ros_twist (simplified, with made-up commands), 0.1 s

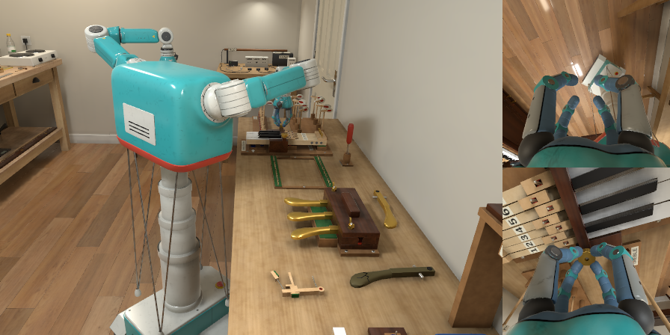R 526 -73 945, 0 0 -100, 28 96 0, 20, tips 0 -16 122, 17 0 122, 0 17 122, -16 0 123. L 301 444 1069, 1 0 -100, 96 -27 1, 36, tips 0 25 123, 25 0 123, 0 -24 123, -25 0 123. Base. Camera -738 -1110 1460, 66 63 -41, 70 -71 2

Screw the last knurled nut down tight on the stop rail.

right_twist: {linear: {x: 0.000, y: 0.000, z: 0.000}, angular: {x: 0.00, y: 0.01, z: 0.26}}
right_gripper: {position: 0.006}
right_thumb: {thumb_x: 0.000, thumb_y: -0.060, thumb_z: 0.040}
right_index: {index_x: 0.100, index_y: 0.000, index_z: 0.050}
right_middle: {middle_x: 0.000, middle_y: 0.100, middle_z: 0.050}
right_ring: {ring_x: -0.100, ring_y: 0.000, ring_z: 0.060}
left_twist: {linear: {x: 0.000, y: 0.000, z: 0.000}, angular: {x: 0.00, y: 0.00, z: 0.00}}
left_gripper: {position: 0.036}
left_thumb: {thumb_x: 0.000, thumb_y: 0.000, thumb_z: 0.000}
left_index: {index_x: 0.000, index_y: 0.000, index_z: 0.000}
left_middle: {middle_x: 0.000, middle_y: 0.000, middle_z: 0.000}
left_ring: {ring_x: 0.000, ring_y: 0.000, ring_z: 0.000}
cmd_vel: {linear: {x: 0.000, y: 0.000}, angular: {z: 0.00}}
